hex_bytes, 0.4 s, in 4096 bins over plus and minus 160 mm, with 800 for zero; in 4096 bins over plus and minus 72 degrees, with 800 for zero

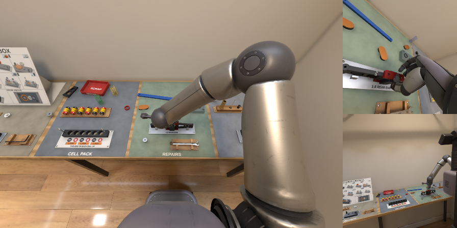R 4 549 327, 0 100 0, 50 0 87, 8, tips 14 25 90, 15 54 92, 5 36 62, -8 34 55. Base. Head 0 56. Camera 620, 0 83 56, 100 0 0

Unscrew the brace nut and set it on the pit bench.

7FD7EF7FA800805D10E6D800800800800800800800800800800800800800800800800800
